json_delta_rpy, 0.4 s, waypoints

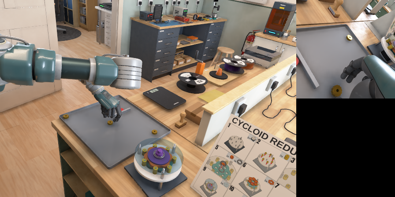R 471 -112 47, 0 0 -100, 43 -90 0, 37, tips 15 21 124, 24 72 125, 6 73 125, -10 40 66, -21 39 60. Base. Camera -46 -775 659, 65 56 -51, 70 -70 12

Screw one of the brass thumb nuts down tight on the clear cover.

{"arm": {"position": {"x": -1.5, "y": -1.4, "z": -28.0}, "rotation": {"roll": 0.1, "pitch": 0.0, "yaw": 0.0}, "thumb": {"thumb_x": 0.1, "thumb_y": 0.0, "thumb_z": 0.0}, "index": {"index_x": 0.0, "index_y": 0.2, "index_z": -0.1}, "middle": {"middle_x": 0.0, "middle_y": 0.3, "middle_z": 0.2}, "ring": {"ring_x": 0.0, "ring_y": 0.0, "ring_z": -0.6}, "little": {"little_x": 0.3, "little_y": 0.0, "little_z": 0.3}}, "base": {"forward": 0.2, "left": -0.3, "turn_left": 0.0}}
